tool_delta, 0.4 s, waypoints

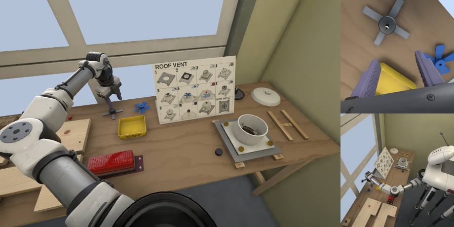R -277 501 551, 2 100 6, 42 -6 90, 56. Base. Camera 602, 0 73 68, 100 0 0

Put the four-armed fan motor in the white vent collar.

R541492516506499500500 B500500500
